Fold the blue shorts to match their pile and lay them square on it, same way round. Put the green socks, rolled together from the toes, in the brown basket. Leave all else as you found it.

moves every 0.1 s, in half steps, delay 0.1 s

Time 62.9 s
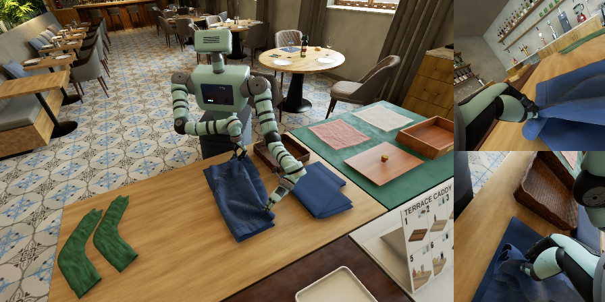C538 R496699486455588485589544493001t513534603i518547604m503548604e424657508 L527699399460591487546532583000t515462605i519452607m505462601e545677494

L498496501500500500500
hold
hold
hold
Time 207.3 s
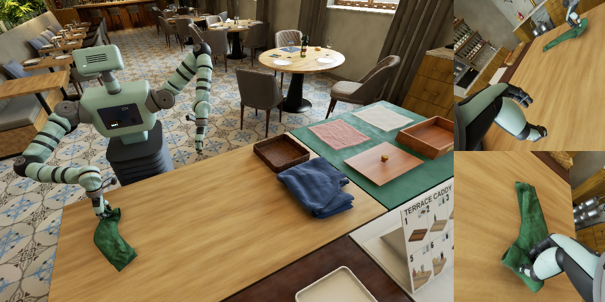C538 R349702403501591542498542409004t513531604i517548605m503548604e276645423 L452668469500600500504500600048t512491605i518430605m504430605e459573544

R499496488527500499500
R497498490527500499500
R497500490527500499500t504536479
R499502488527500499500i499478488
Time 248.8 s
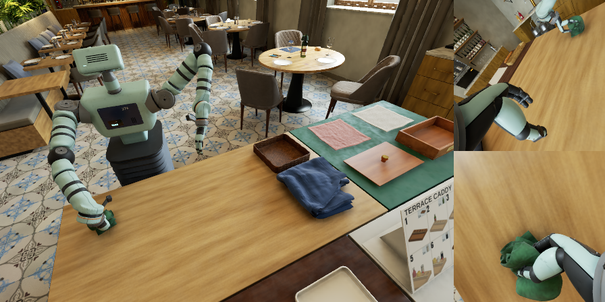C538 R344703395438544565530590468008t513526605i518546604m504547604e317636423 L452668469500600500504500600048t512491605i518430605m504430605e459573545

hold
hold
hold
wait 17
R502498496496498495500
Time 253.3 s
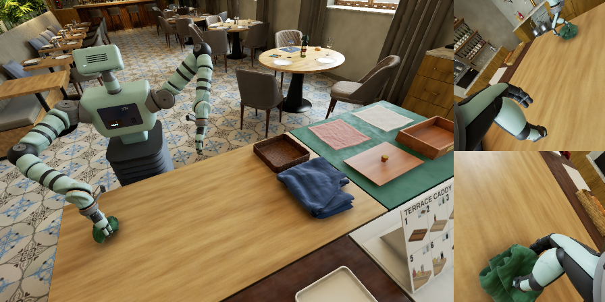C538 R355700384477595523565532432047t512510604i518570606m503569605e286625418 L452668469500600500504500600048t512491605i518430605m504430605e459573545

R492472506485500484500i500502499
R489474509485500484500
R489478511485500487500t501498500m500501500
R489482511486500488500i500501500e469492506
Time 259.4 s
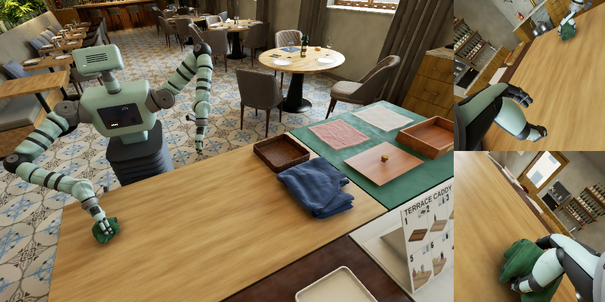C538 R353708386513598484561479424057t512505605i518574606m504573605e265642425 L452668469500600500504500600048t512491605i518430605m504430605e459573545

Rt500503500m500497500
Rm500499500
Rt501511500i500494500m500496500
Rt501518498i500488499m500494499
Rt501520497i500487499m500492499
Rt501517496i500488498m500490498
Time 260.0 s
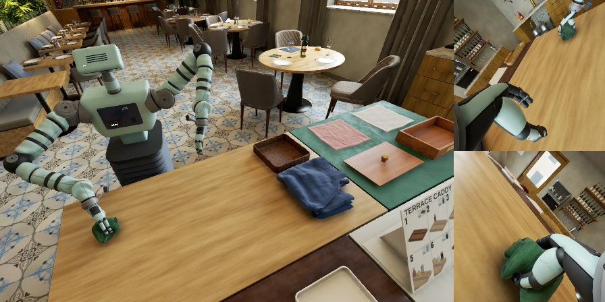C538 R353708386513598484561479424032t513521603i518564605m504567605e265642425 L452668469500600500504500600048t512491605i518430605m504430605e459573545

Rt500509498m500492499
Rt500501500i500498500m500496500
Rt499491502i500504501m500502501
Rt499487502i500507501m500504501
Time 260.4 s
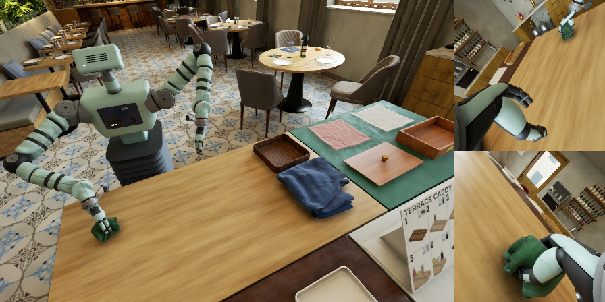C538 R353708386513598484561479424025t513524603i518560605m504562605e265642425 L452668469500600500504500600048t512491605i518430605m504430605e459573545

Rt499488502i500506501m500504501
Rt500491501
Rt500496500i500501500m500501500
Rt500499500
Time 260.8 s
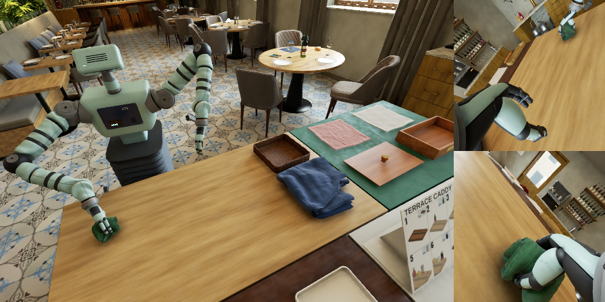C538 R353708386513598484561479424041t512512605i518566606m504566605e265642425 L452668469500600500504500600048t512491605i518430605m504430605e459573545

Rt500504500i500497500m500497500
Rt501509499i500495499
Rt501516498i500491499m500495499
Rt501519496i500488498m500494499
Rt501516496i500489498m500493498
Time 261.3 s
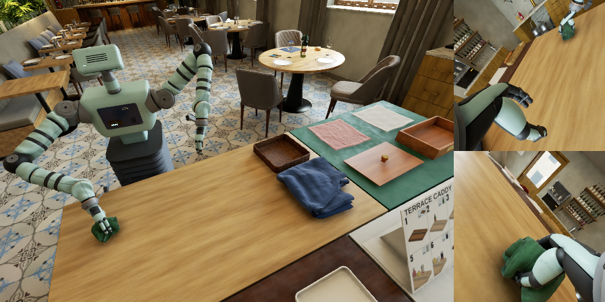C538 R353708386513598484561479424030t513520604i518561605m504563605e265642425 L452668469500600500504500600048t512491605i518430605m504430605e459573545

R498496501t501509498
Rt500505499i500495499m500496499
Rt500504499
R498496501t500506499i500494499m500496500
Rt501513496i499490497m500494499
R500496503t501514495i499489497m500493498
Rt501513496m500494499
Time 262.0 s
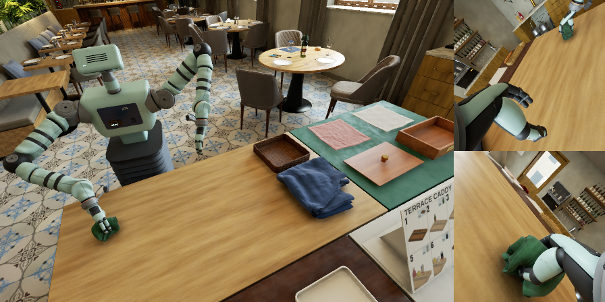C538 R353707386513598484561479424014t513529603i518554604m503556604e265641425 L452668469500600500504500600048t512491605i518430605m504430605e459573545

Rt501510497i500492498
Rt501509497i500493498
Rt501507498i500494499m500496499
R498496501t500504499i500496499m500497499
R498488501t500505499i500495499
R498478501t500507499m500496499
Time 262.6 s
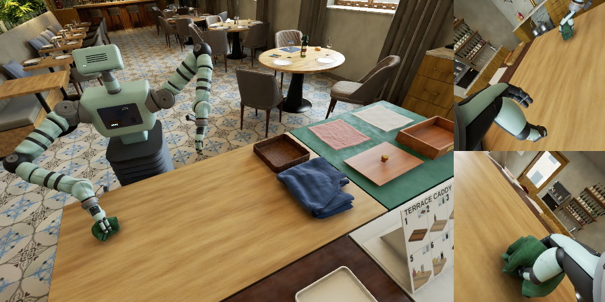C538 R354707386513598484561479424015t513527603i518554605m503556605e265641425 L452668469500600500504500600048t512491605i518430605m504430605e459573545

R498470501t501511497i499492498m500495499
R498464501500502500500
R498460504t501509497i500493498
R499460506t500507498i500494499
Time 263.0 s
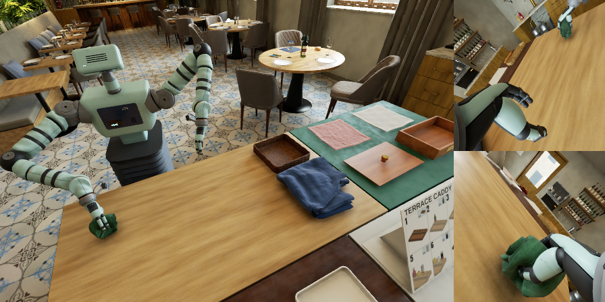C538 R354700386513598484561479423014t513528604i517553605m503555605e265638425 L452668469500600500504500600048t512491605i518430605m504430605e459573545

R501458507t500505499i500496499m501497499e498468494
R499456508t500504499
R499456511t500503499i500497499
R500458513t500503499i500498499m500498499
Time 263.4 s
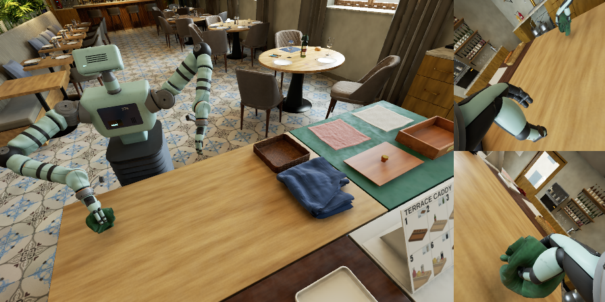C538 R354692388513598483561479423015t513526604i518553605m504555605e263632424 L452668469500600500504500600048t512491605i518430605m504430605e459573544

R503460513501500502500
R504462515
R504462518t500507498i500496499m500497499
R506462521500502500500t501509498i500494499m500496499
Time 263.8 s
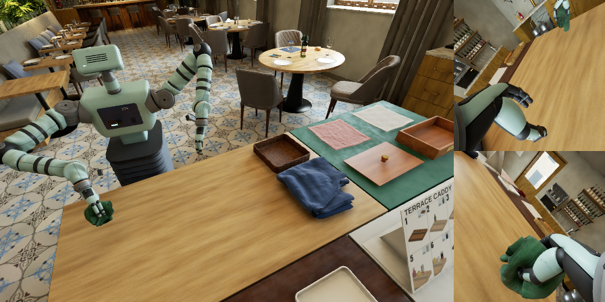C538 R355683391512598484561480423016t513526604i518553605m504555605e263625423 L452668469500600500504500600048t512491605i518430605m504430605e459573544

R508464524501502502500t501510498
R509466528
R511468530t500507499
R512468531500502500500t500505499i500496499m500497499
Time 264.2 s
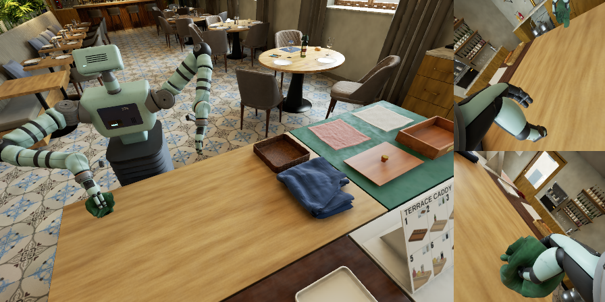C538 R357676396512598484560481422014t513527604i518553605m504555606e264622423 L452668469500600500504500600048t512491605i518430605m504430605e459573544

R514470535503502500500t500504499i500497499
R515472536t500503499e518478494
R515474536i500498499
R517476535t500503499
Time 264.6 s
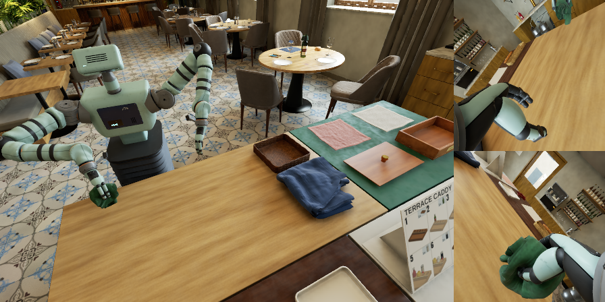C538 R360671403511598485559482422016t513525605i518553605m504555605e267619422 L452668469500600500504500600048t512491605i518430605m504430605e459573545

R514480535501502502500m500498500
R514482535t500503500i499499500
R514484535i499498500
R515484532m500498499
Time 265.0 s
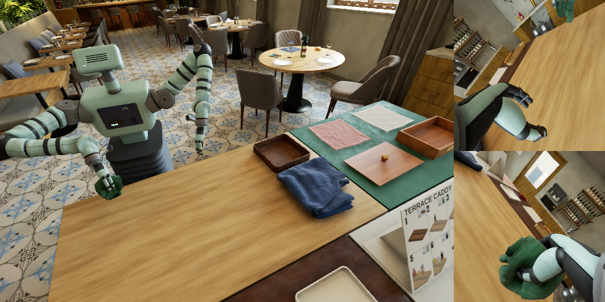C538 R364667411510598486559482421018t513524605i518554605m504555606e272616420 L452668469500600500504500600048t512491605i518430605m504430605e459573545

R509488521
R502494509
hold
hold
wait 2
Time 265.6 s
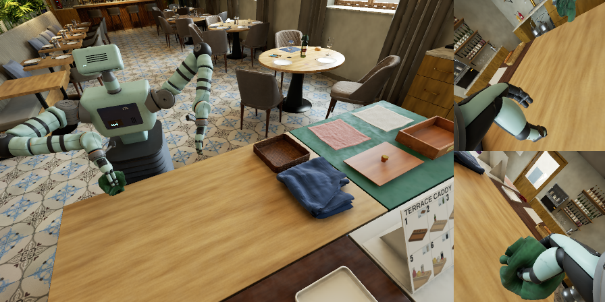C538 R366665414510598486559483421017t513524605i517553606m503555606e275615419 L452668469500600500504500600048t512491605i518430605m504430605e459573545

Rt500503499
Rt500506498i500496499m500497499
Rt501512497i500493498m500495498
Rt501517495i500490497m500493498
Rt502518494i500489496m500493497
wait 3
B500503500
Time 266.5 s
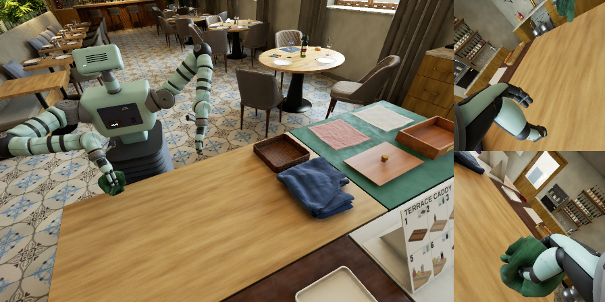C538 R366666414510598486559483421012t513528604i518551605m503553605e275615419 L452668469500600500504500600048t512491605i518430605m504430605e459573545

B499508501
B499514502
B499520503
B498526503
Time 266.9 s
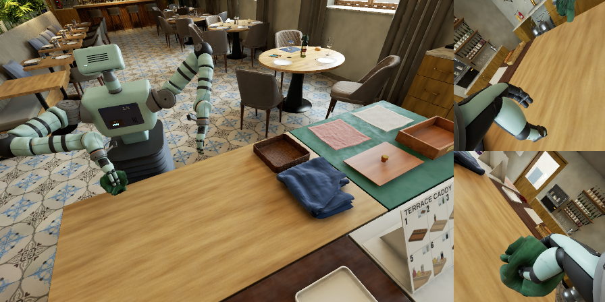C538 R368666415511598486559482421012t513528604i518551605m503553605e279615420 L455668470500600500504500600048t512491605i518430605m504430605e462573546

B498532504
B497537505
B497541505
B497545506
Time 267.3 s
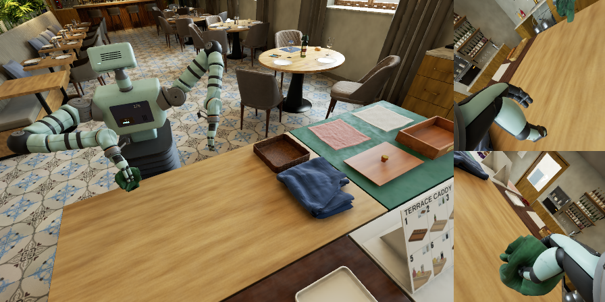C538 R383666420511598486560482422012t513528604i518551605m503553605e293615424 L469668476500600500503500600048t512491605i518430605m504430605e475573552

B496550507
B496555507
B496559507
B495562508
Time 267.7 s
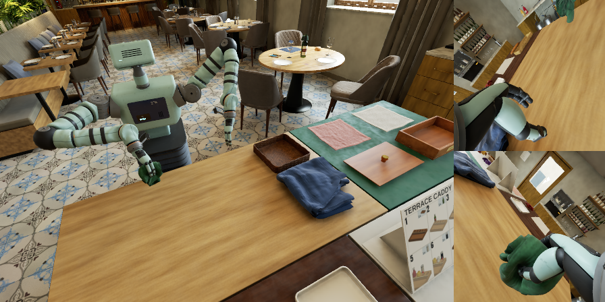C538 R409665429511598486562482423012t513528604i518551605m503553605e323615432 L493668487500600500501500600048t512491605i518430605m504430605e501573564

B495564508
B495567508
B495569509
B494570509
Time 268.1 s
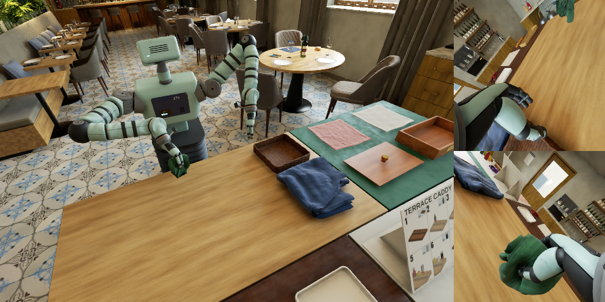C538 R435665439511598487563482425012t513528604i518551605m503553605e345615439 L518668499500600500498500600048t512491605i518430605m504430605e521573575

B494572509
R498496504 B495572509
B495572509
B494572509
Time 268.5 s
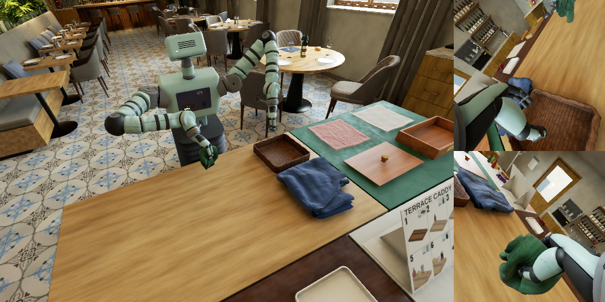C538 R472665454512598487566482427012t514528604i518551605m503553605e385615452 L553668516500600500495500600048t512491605i518430605m504430605e557573594

B494571509
B495571509
B495568509
B495566509
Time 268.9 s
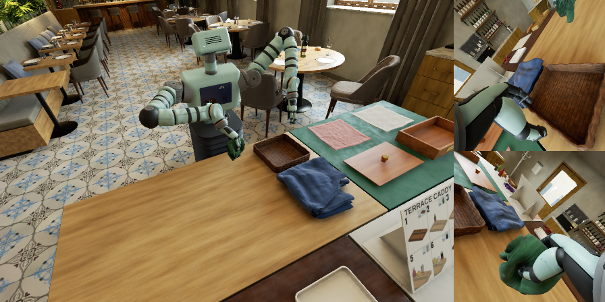C538 R503665468512598487568482429012t514528604i518551605m503553605e417615464 L583668532500600500492500600048t512491605i518430605m504430605e584573610

B495563508
B495560508
B496557507
B496553507
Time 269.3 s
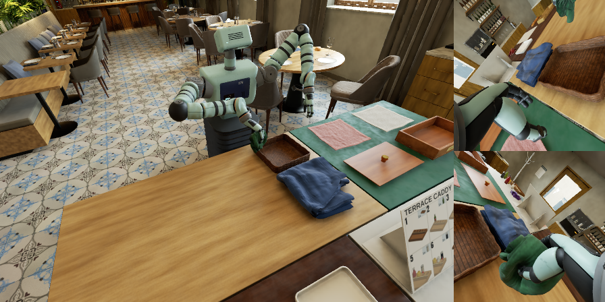C538 R531665481512598488570483430012t514528604i518551605m503553605e443615474 L609668547500600500490500599048t512491605i518430605m504430605e607573625

B496549506
B497544506
B498539505
B498534504
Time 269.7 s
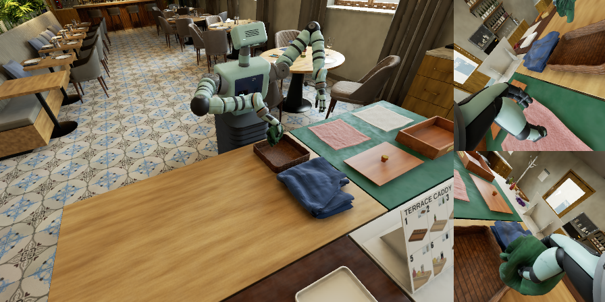C538 R549665490512598488571483431012t514528604i518551605m503553605e459615481 L626668558499600500488500599048t512491605i518430605m504430605e621573634

B498529503
B498523503
B498517503
B499511502
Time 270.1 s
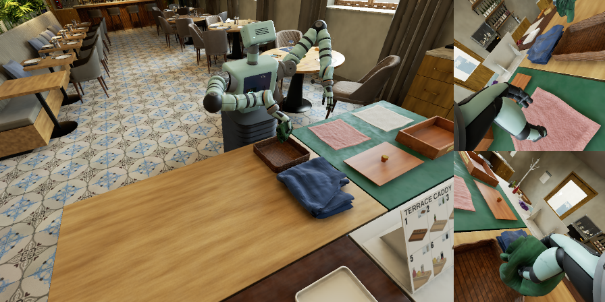C538 R562665497512598488571483432012t514528604i518551605m503553605e472615486 L638668565499600500487500599048t512491605i518430605m504430605e632573641

B500506500
hold
hold
hold
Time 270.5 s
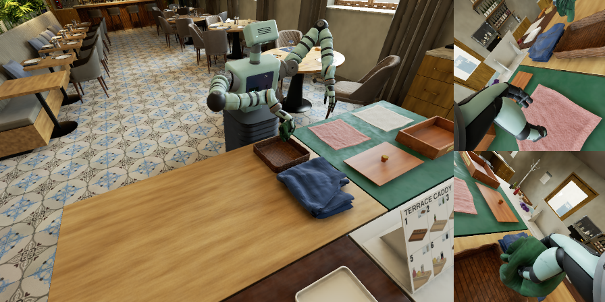C538 R565665498513598488572483432012t514528604i518551605m503553605e475615488 L641668567500600500487500599048t512491605i518430605m504430605e635574643

hold
hold
hold
hold
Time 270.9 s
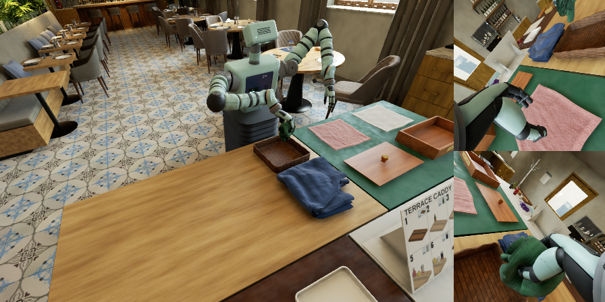C538 R565665498513598488572482432012t514528604i518551605m503553605e475615488 L641668567500600500487500599048t512491605i518430605m504430605e635573643

hold
R500506503
R504514505
R504516505499500498500
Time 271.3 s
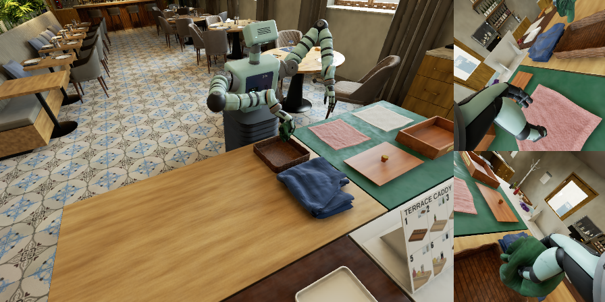C538 R565667498513598488572482432012t514528604i518551605m503553605e476616488 L641668567500600500487500599048t512491605i518430605m504430605e635573643

R504518505
R504522505499500498500
R504522505
R502522506499500498500
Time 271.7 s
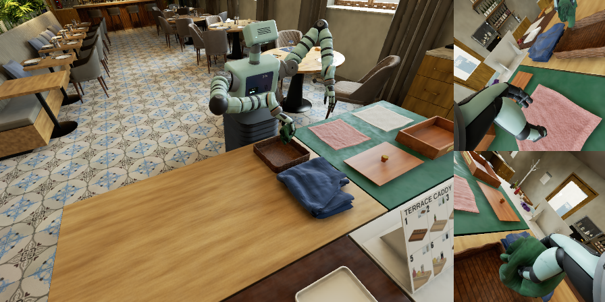C538 R567671499513598487571482432012t514528604i518551605m503553605e478619487 L641668567500600500487500599048t512491605i518430605m504430605e635573643

R502524506
R504524505499500498500
R501526504
R500528503498500497500
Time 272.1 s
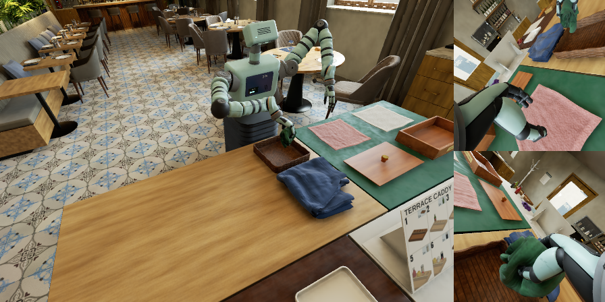C538 R568678500514598487571480433012t514528604i518551605m503553605e480626488 L641668567500600500487500599048t512491605i518430605m504430605e635573643

R498528504
R498528504
R497528502e505518504
R495530504e502516503
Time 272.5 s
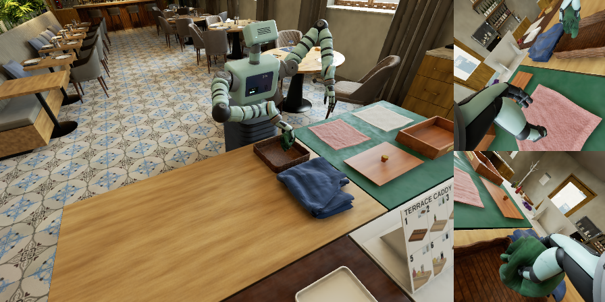C538 R568684500515598486571479433012t514528604i518552605m503553605e480630488 L641668567500600500487500599048t512491605i518430605m504430605e635573643

R495530504
R494530502
R494528502
R492526506501500502500
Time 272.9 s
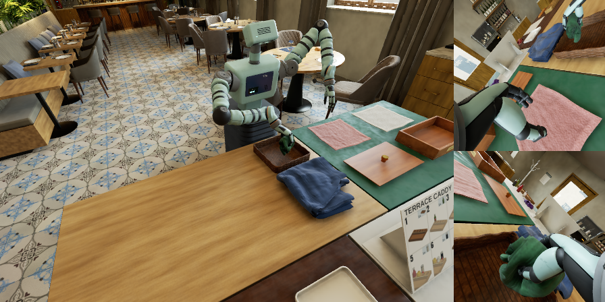C538 R568691501515598486571479433012t514528604i518552605m503553605e480635489 L641668567500600500487500599048t512491605i518430605m504430605e635574643

R490526510504500505500
R485522514504500505500
R482520516506500505500
R484518515509500508500
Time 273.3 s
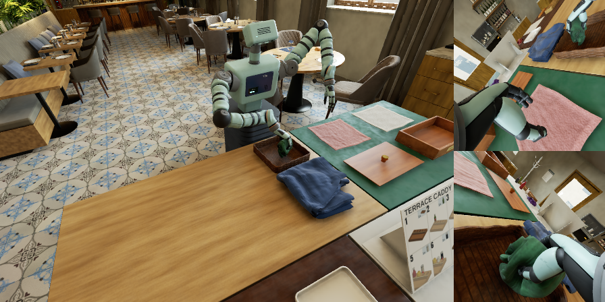C538 R565698503512599488571483432012t514528604i518552605m503553605e479639490 L641668567500600500487500599048t512491605i518430605m504430605e635574643

R486514511510500510500
R489510509511500511500e509486495
R492508506513500513500
R495506504513500513500
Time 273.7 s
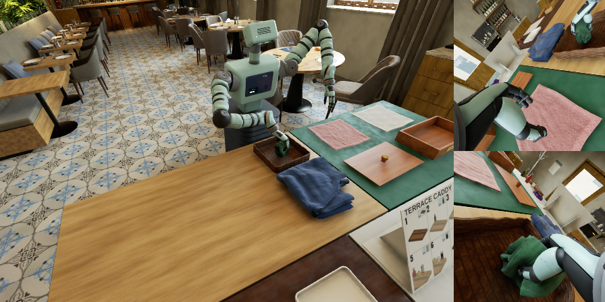C538 R563702506504600497572495431012t514528604i518551605m503553605e481637489 L641668567500600500487500599048t512491605i518430605m504430605e634573643

R497504502513500513500
R497504502510500513500
R498502501510500513500
R500502500511500511500
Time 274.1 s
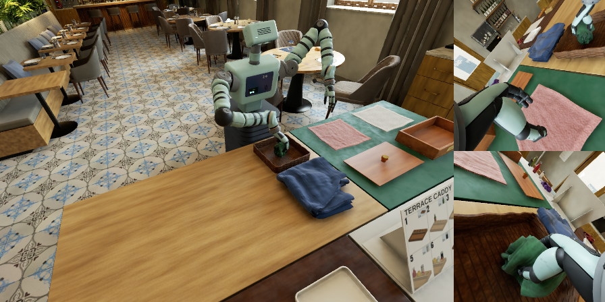C538 R562703506494600505572508431012t514528604i518551605m503553605e484635489 L641668567500600500487500599048t512491605i518430605m504430605e634573643

R500502497510500510500
R500500497510500510500
R500500497509500508500
hold
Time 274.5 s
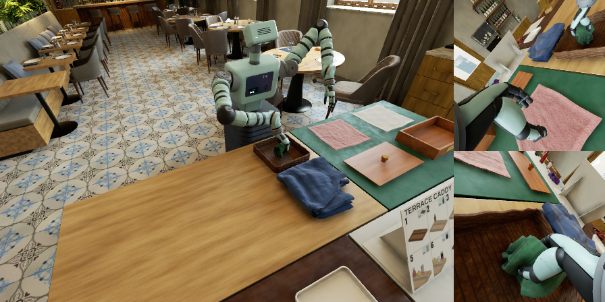C538 R563704506486598513571519432012t514527604i518551605m503553605e486633489 L641668567500600500487500599048t512491605i518430605m504430605e634573643

R498496501501500502500
hold
hold
hold
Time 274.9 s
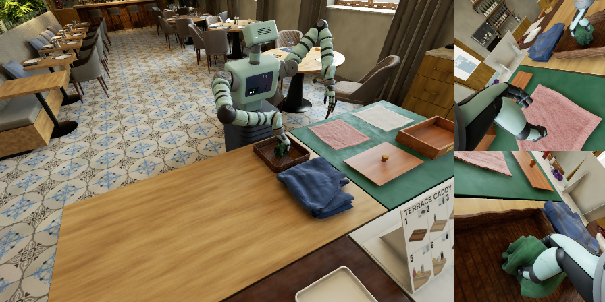C538 R563704506485598514571521432012t514527604i518551605m503553605e486633489 L641668567500600500487500599048t512491605i518430605m504430605e634573643

R498500501
R498500501499500498500t500512496i499493498m501496499
Rt499502499i499501500m500501500
R499498498499500498500t499497500i500504500m500502500
R499498498498500497500t499491500i500509500m500508500
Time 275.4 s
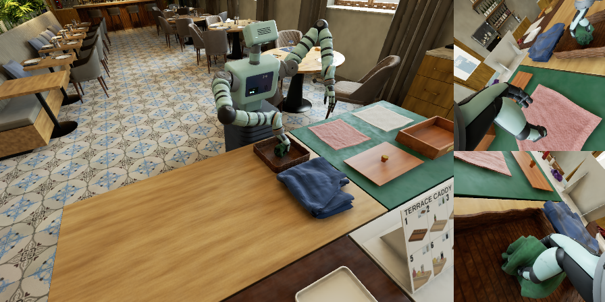C538 R563704506486598514571520432015t514526604i517553605m503554605e486633489 L641668567500600500487500599048t512491605i518430605m504430605e634573643

Rt499496500i500504500m500503500
R498498501499500498500t499492499i500508500m500507500
R500498500499500498500t499495499i500503500m500502500
R500496500499500498500t500491500i500507500m500507500
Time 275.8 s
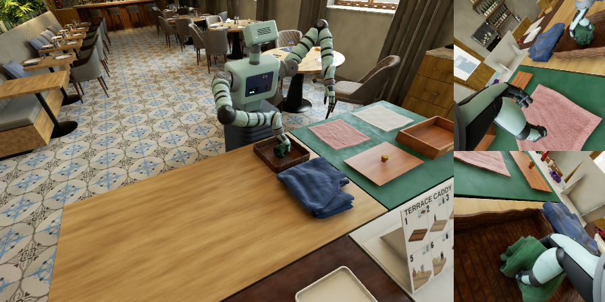C538 R563705505487598512571518432031t513517604i518561605m503561605e486634489 L641668567500600500487500599048t512491605i518430605m504430605e634573643

R498496501499500498500t500498500i500502500m500503500
R497498500498500497500t500495500i500507500m500507500
R497498500t500499500i500503500m500503500
R498496501499500498500t500493500i500507500m500507500
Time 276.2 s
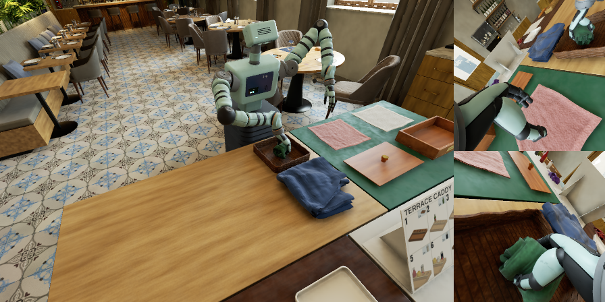C538 R563705505489599511571516432043t512512604i518567605m503567605e485634489 L641668567500600500487500599048t512491605i518430605m504430605e634573643

R500496500t500498500i500502500m500502500
R500498500499500498500t500494500i500506500m500506500
R499498498498500497500t500498500i500502500m500502500
Rt500493500i500506500m500507500
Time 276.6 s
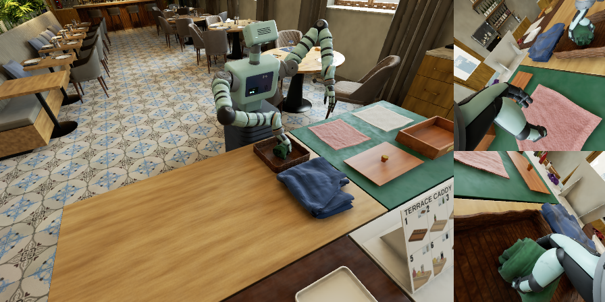C538 R564705505490599510571515432053t512507604i518572605m503572605e485635489 L641668567500600500487500599048t512491605i518430605m504430605e634573643

R498496501499500498500t500498500i500501500m500502500
Rt500494500i500506500m500506500
R499498498498500497500t500498500i500502500m500501500
R499498498t500493500i500507500m500506500
